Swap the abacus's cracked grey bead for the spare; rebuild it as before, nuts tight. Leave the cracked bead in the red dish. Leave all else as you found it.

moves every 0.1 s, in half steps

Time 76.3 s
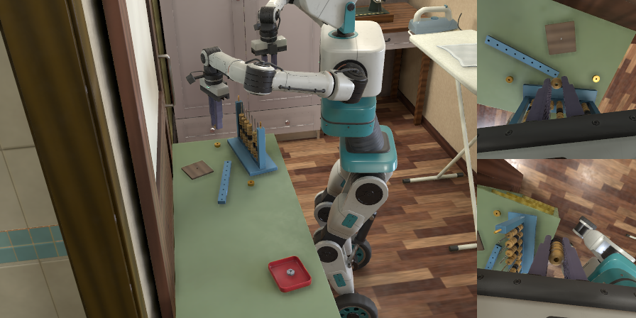C531 R520707734500600500595500532022e548637804 L471721677499600500445499584021e508649611

L575434521500454498500
L579450522500430498500
L571470520500418498500
L560486517500412498500
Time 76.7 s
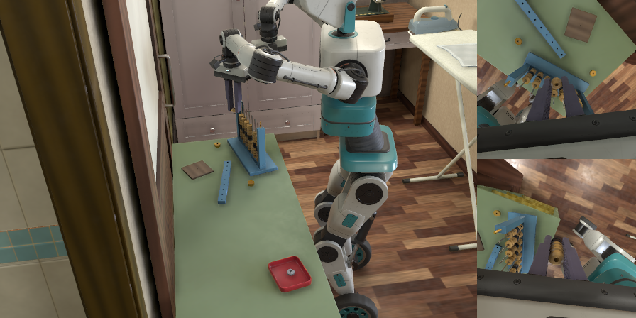C531 R521707734500600500595500532022e548637804 L487709681499600500413499549021e512639610

L554498516500408498500e513468507
L550504515500410498500e515466507
L544510512500420500500
L535518510500434500500
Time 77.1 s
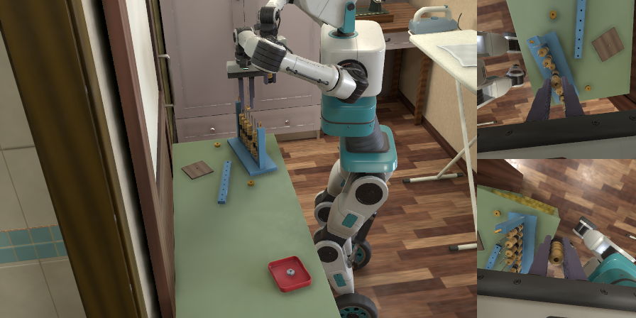C531 R521707734500600500595500532022e548637804 L499710684500600500401500485021e515632612

L519526506500462498500
L508528502502486498500
L502518500
hold
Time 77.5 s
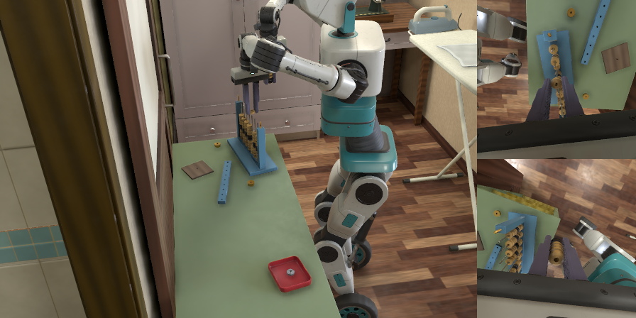C531 R520707734500600500595500532022e548637804 L501715685500600501405501468021e514633612

hold
L498504500
L498510500
L500512500
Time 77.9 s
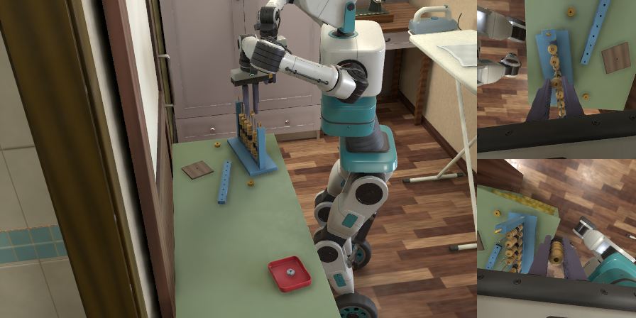C531 R520707734500600500595500532022e548637804 L501716685500600500405500468021e514634612

L500514500
L500520500
L500528500
L500542500
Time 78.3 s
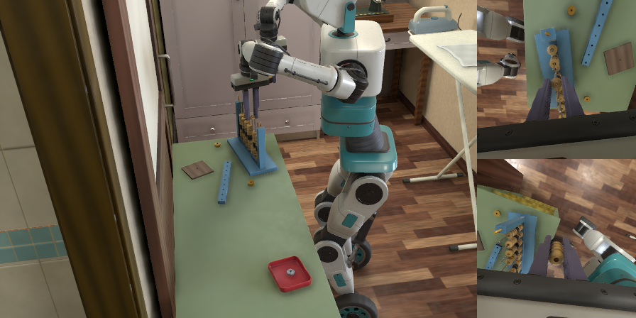C531 R520707734500600500595500532022e548637804 L501722685500600500405500468021e513636613

L500556500
L500564500e487520513
L500566500
L500566500
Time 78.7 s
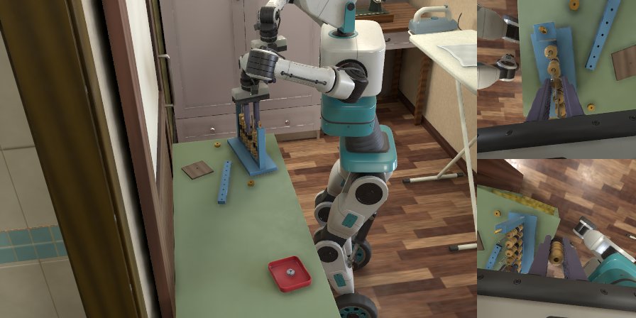C531 R520707734500600500595500532022e548637804 L501736685501600500405501468021e510641615

L500564500
L500556500
L500544500
L500532500
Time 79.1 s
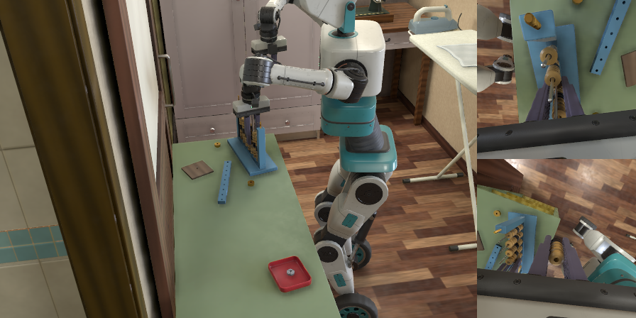C531 R520707734500600500595500532022e548637804 L501747685500600500405501468021e507647617

L500520502500500500513
L500508500
L500502500
hold
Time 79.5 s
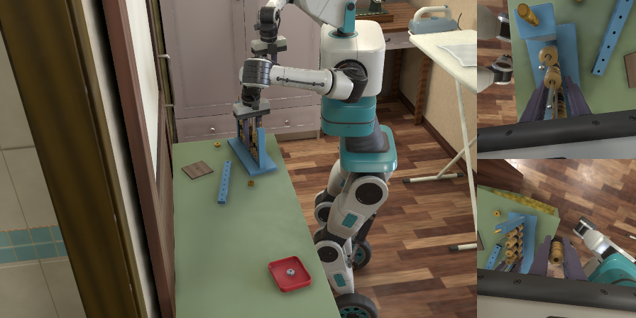C531 R520707734500600500595500532022e548637804 L501749685500600500405500468034e506648618

hold
hold
L500486500
L500470500
L500444500
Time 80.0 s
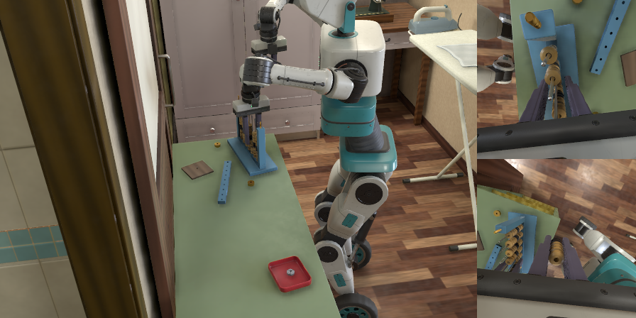C531 R520707734500600500595500532022e548637804 L501745685500600500405500468034e507647617

L500420500e519456488
L500404498
L500398500
L500396500
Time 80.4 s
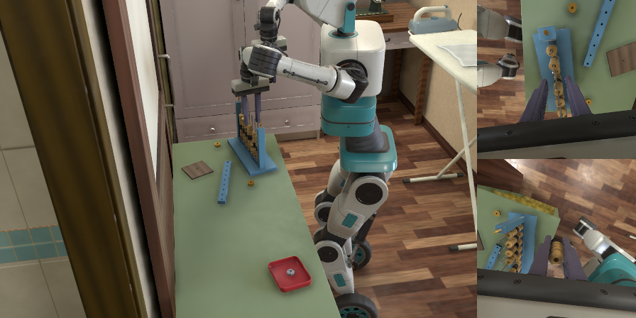C531 R520707734500600500595500532022e548637804 L501723685500600501405500468034e512637613

L503400495
L515424469498504500500
R498500498 L530454439498512500509
R495500487 L541478419500516500500e543498419
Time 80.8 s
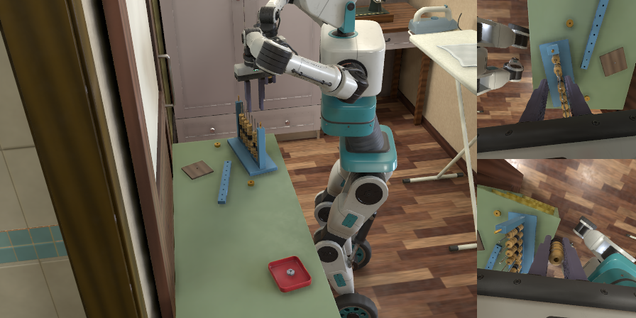C531 R520707733500600500595500532022e548637804 L506708676500600500403500474034e518632605

R490500473 L547492410500516500500e549510410
R480502451 L548498404498516500500e553522407
R471504428 L546500404498518498500e559532409
R466504413 L546500404498518498500
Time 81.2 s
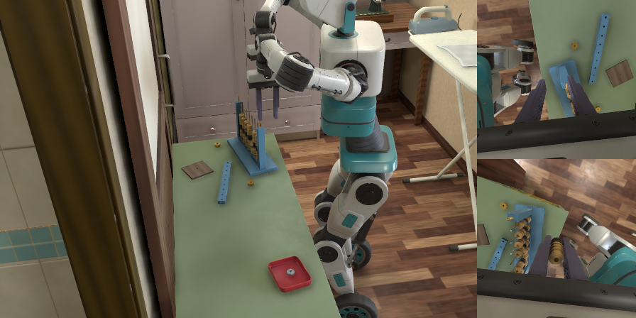C531 R515708721500600501595499532022e540636794 L516707655500600501401500487043e531636584

R464502406e454490412 L548500404498518500500
R462504405e459494409 L548500404498518500500
R462504405e463500408 L548500406498516498500
R462504405 L544500412498516498500
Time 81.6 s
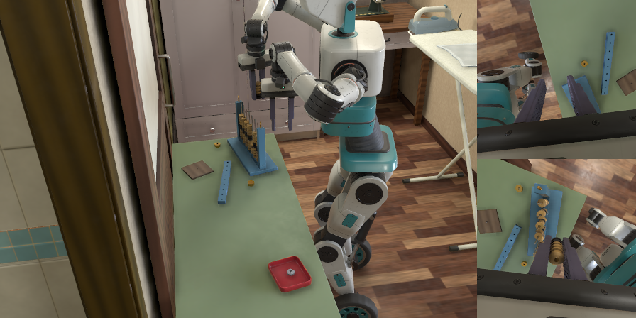C531 R507709700501600501595499532022e530635773 L527707634500600501400500500043e549650565

R463506410 L540500421498514500500
R471514428 L529500443498510500500
R480522452 L516500465498506498500
R489528477 L508500483497504497500
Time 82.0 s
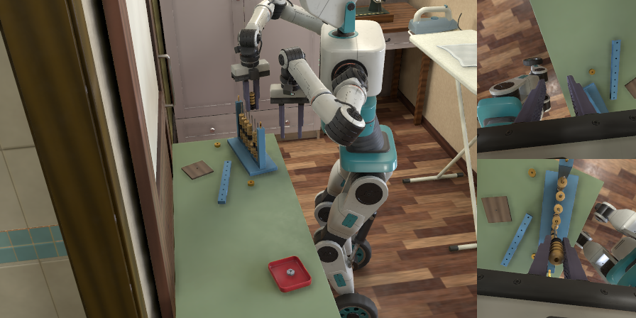C531 R501713686500600501595500532022e526638757 L532707623500600501400500507043e562664559

R495526493
R498516498
hold
hold
hold
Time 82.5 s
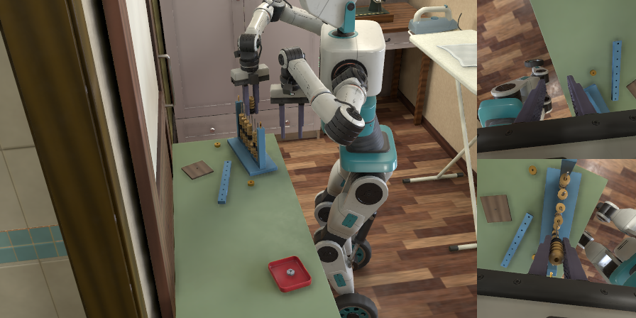C531 R501716685500600500595500532022e525640756 L532707623500600500400500507043e562664559

R500504502
R500510502
R500512502
R500514500
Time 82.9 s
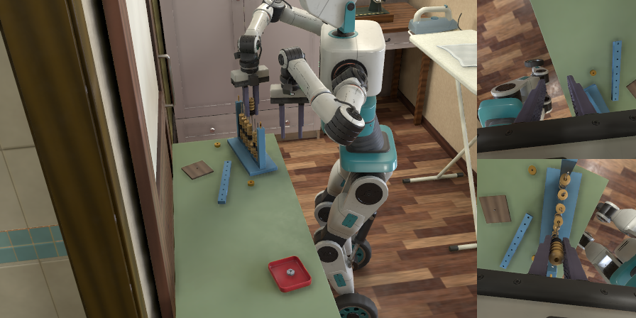C531 R501717685500600500595500532022e525641756 L532707623500600500400500507043e562664559

R500520500
R500526500
R500534500
R500542500
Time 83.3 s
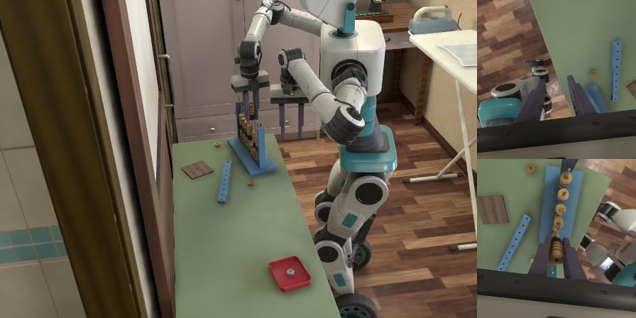C531 R501723685500600500595500532022e524643756 L532707623500600500400500507043e562664559

R500544500
R500544500
R500542500e497514497
R502544500
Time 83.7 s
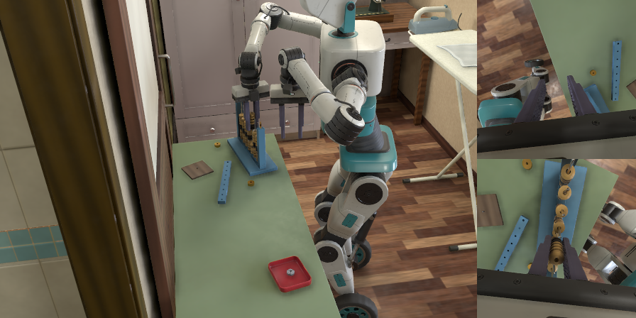C531 R501733685500600500595500532022e522648755 L532707623500600500400500507043e562664559

R500542500
R500542500
R500540500
R500538500
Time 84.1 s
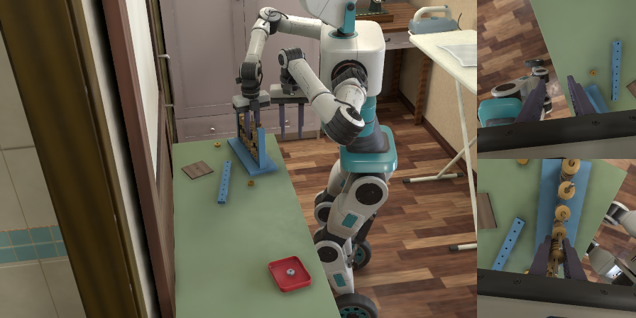C531 R501743685500600500595500532022e521652754 L532707623500600500400500507043e562664559

R500528500
R500518500500500500514
R500510500
hold
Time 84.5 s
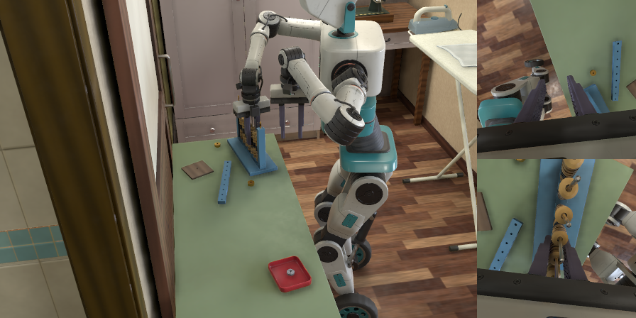C531 R501747685500600500595500532022e521655753 L532707623500600500400500507043e562664559

hold
hold
hold
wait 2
R500486500
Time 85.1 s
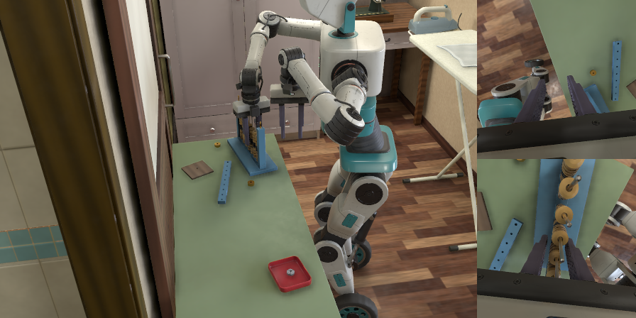C531 R501747685500600500595500532036e521655753 L532707623500600500400500507043e562664559

R500470500
R500446500
R500422500
R500406500
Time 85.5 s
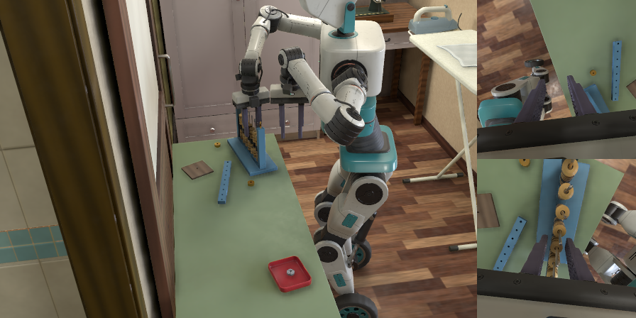C531 R501735685500600500595500532036e522649755 L532707623500600500400500507043e562664559

R500398500 L498500502500500500503
R500396502e520448504 L491506504
R500404510500506500506e521450509 L482516508
R496436544500526500500e518464539 L464530514
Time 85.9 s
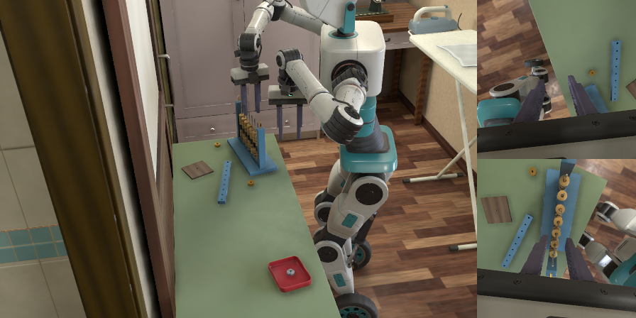C531 R501713686499600500595501530036e526638757 L530709624501600500400501507046e560663559

R490470582500546498500e519476570 L446542523
R487490604500556498500 L434552530
R489496604500560500500 L427558533
R489498604500560500500 L427560533502500502500e442474528
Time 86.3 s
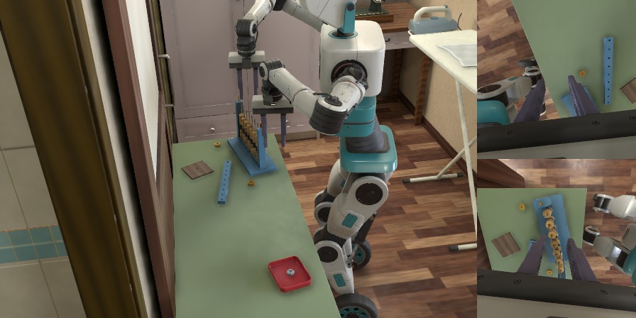C531 R499709707500600500600500491042e531634774 L516720630501600499400501507046e549658563

R487498604502558498500 L427560533e441474534
R489498604502558498500 L425560532e438484537
R489496604500558500500 L423560532
R489496604500558500500 L423560532
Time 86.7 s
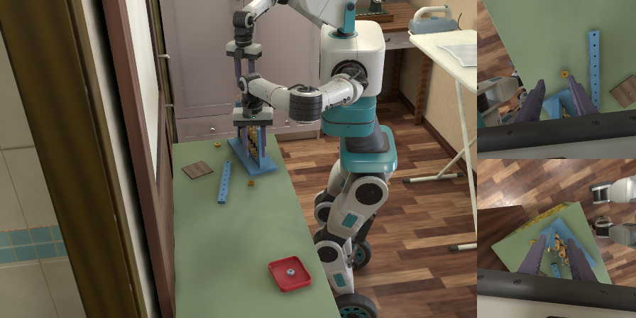C531 R496708730500600499585500448042e540633791 L500734637501600500400501507046e535654572

R489498602502558498500 L425560532
R490498592502552498500e537498543 L425558532
R490498580502544500500 L425558532
R494498556502532500500 L430554529
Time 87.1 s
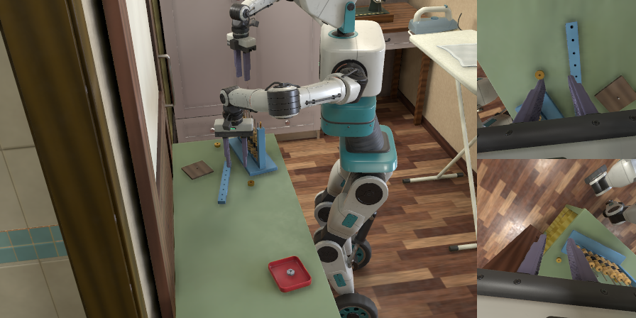C531 R494708751500600500558500418042e548634802 L484747644501600500400501507046e522656584

R496500534500520500500 L439548527
R497498516 L454534521e471512537
R499498504502502500500 L473520512e485504521
L488508506
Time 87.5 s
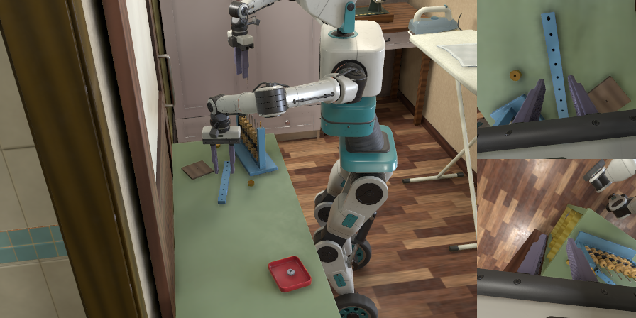C531 R493707755500600500550500413042e550634804 L474755649501600500400501507046e515659592

hold
hold
hold
hold
hold
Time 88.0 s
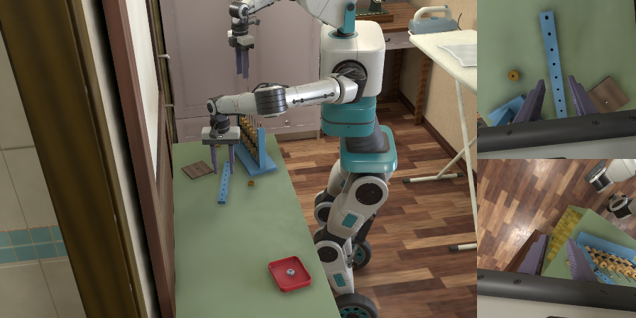C531 R494707755500600500550501413042e550634804 L474755649500600500400500507046e515660592

L500512500500500500492
L500526498
L500536498
L500538498
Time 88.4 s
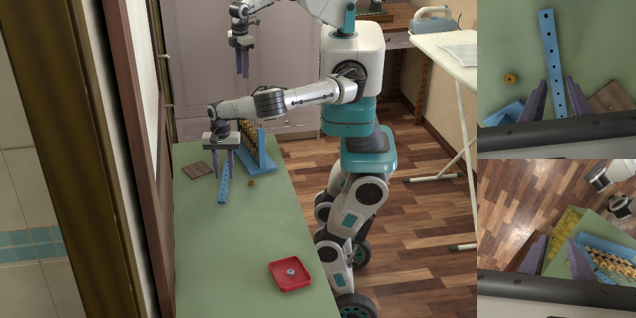C531 R493707755500600500550501413042e550634804 L474761648500600500400500507038e514662593

L500532500
L500526500
L500514500
L500504500
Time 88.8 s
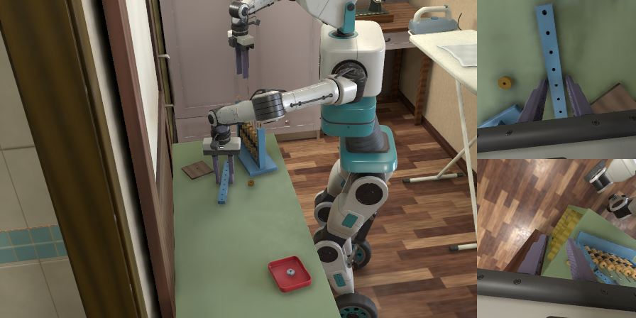C531 R494707755500600500550500413042e550634804 L474766648500600500400500507038e513665594

hold
L500500500500500500462
hold
hold
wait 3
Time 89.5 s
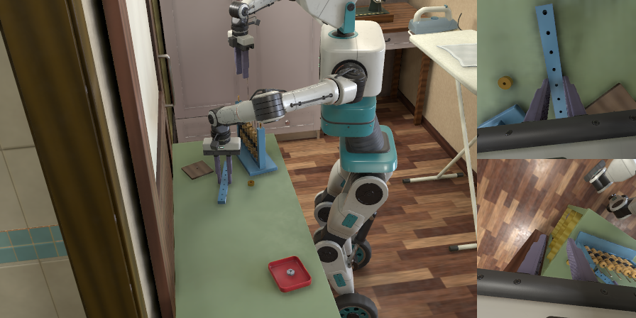C531 R494707755500600500550500413042e550634804 L474766648500600500400500507025e513665594

L500486500
L500470502
R500500500 L503446507500496500500
L509426514500494500500
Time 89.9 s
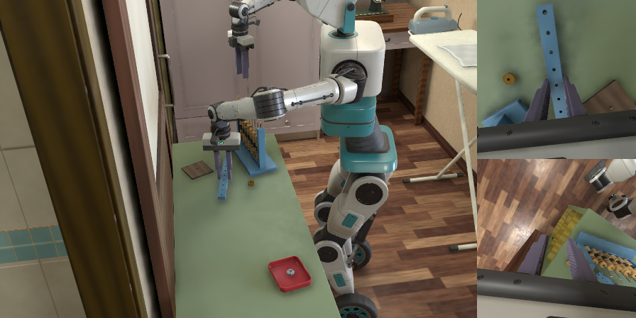C531 R493707755500600500550500413042e550634804 L474759649500600500400500506025e514662593

L513412523500490500500e505454503
L516404530500488500500
L517402533498486498500
L520402531498486498500
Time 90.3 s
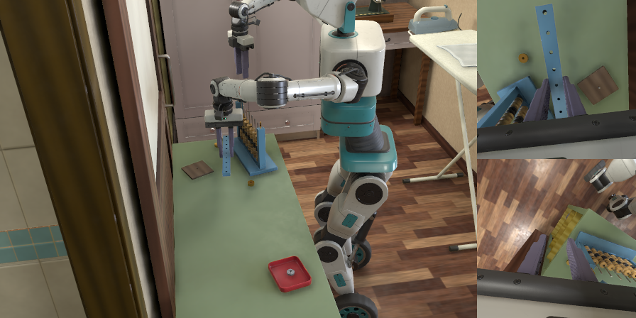C531 R493707755500600500550500413042e550634804 L477738655500600500400500497025e516652593

L519402533500486500500
L519402535500486500500e509450516
L524408540500486498500
L529418552500484498500
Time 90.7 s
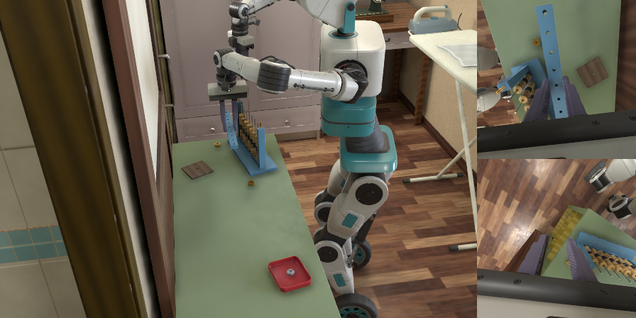C531 R494707755500600501550500413042e550634804 L482717663500600500401500486025e517642597

L538442568500484500500
L545468582500484500500
L550488589500486500500e488470565
L548498587500488500500e489474567
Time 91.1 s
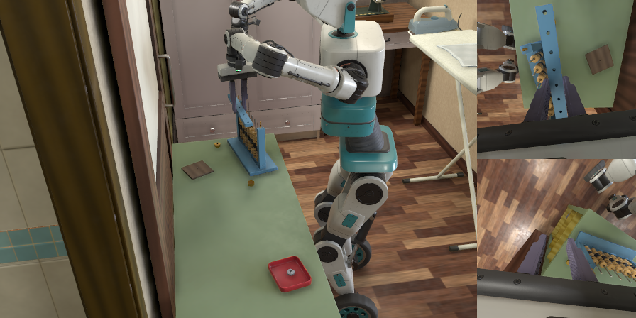C531 R493707755500600501550501413042e550634804 L492708680500600499403500474025e515634609

L540504570502488500500e489484557
L529508552502492498500e491494541
L516514530502496498500
L506516512
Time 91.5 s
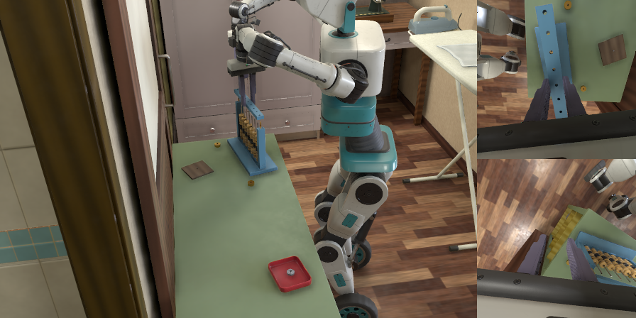C531 R493707755500600501550501413042e550634804 L498710692500600500405500468025e513632619

L502510502
L500504500
hold
hold
hold
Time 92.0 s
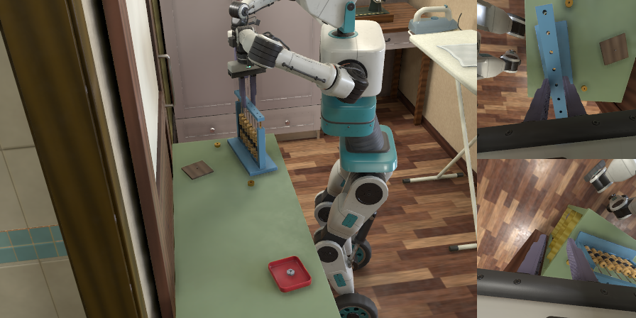C531 R493707755500600500550500413042e550634804 L499711692500600500405500468025e513632619

L500504500
L500508500
L500510498
L500512498
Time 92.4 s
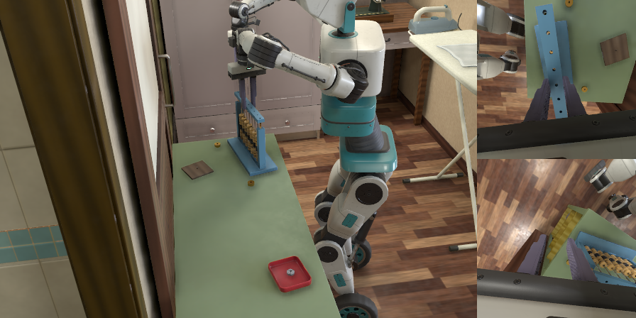C531 R493707755500600500550500413042e550634804 L499713692500600500405500468025e512633619

L500512500
L500510502
L500510502
L500510500
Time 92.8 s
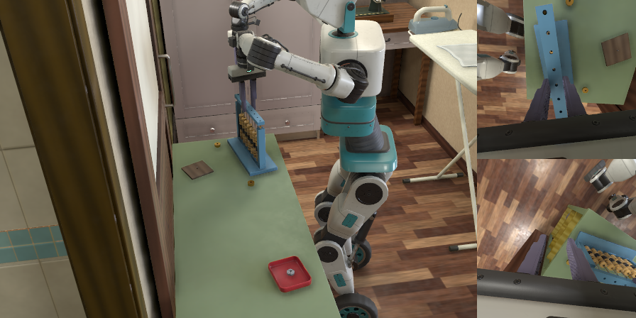C531 R493707755500600500550500413042e550634804 L499716692500600500405500468025e512634620

L500510500
L500510500
L500510500
L500510500
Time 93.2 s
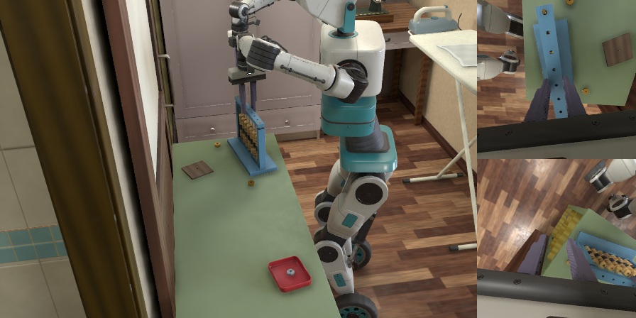C531 R493707755500600500550500413042e550634804 L499718692500600500405500468025e511635620

L500510500
L500510500
hold
hold
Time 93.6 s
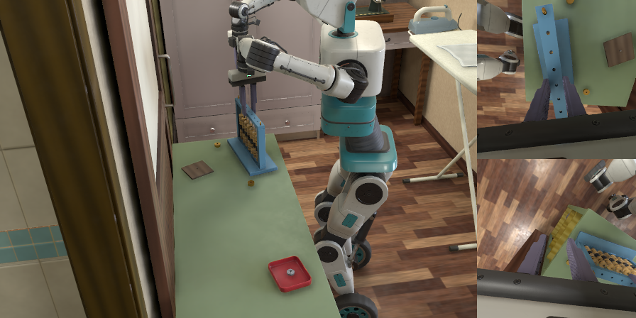C531 R493707755500600500550500413042e550634804 L499720692500600500405500468025e511636620

R494500490 L500502500500500500514
R484500478 L500500500
R472500459 L498490498
R459500444 L498474498500498500500
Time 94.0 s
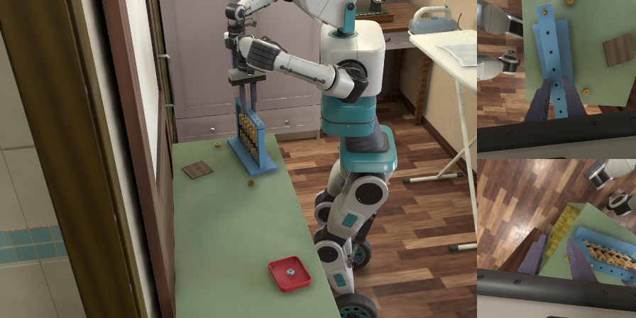C531 R489707749500600500550500413042e546634800 L499718692500600500405500468033e511636620

R450498429 L499454494500490500500
R446498422 L501446486500476500503
R444500420e451504415 L499462469500450500500e524470475
R444502420e456508412 L498488454500426500500
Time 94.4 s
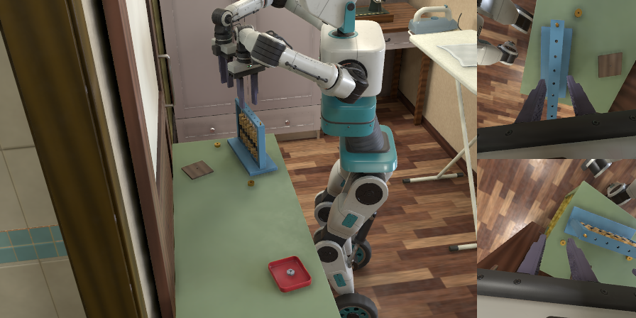C531 R477707731500600501550500413042e534634783 L498709687500600500418500442042e515630616

R447518425e459522419 L499498451500416500500
R454540432e463534428 L499500449500416500500
R465566453e470540450 L499500449500416500500
R479586473e477544474 L499498449498414500500
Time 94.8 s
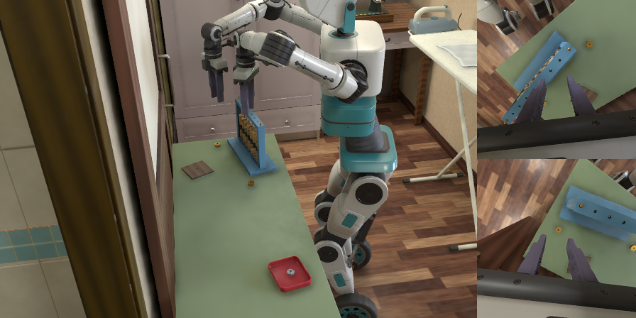C531 R468718718501600501550500413042e526641766 L498709676500600501470501404042e521627607

R487596485e482546488 L499498451498414500500
R492598490e484548490 L499500451500416500500
R492596490e486550491 L499500449500416500500
R492594490e487552487 L499498449500416500500e525502462
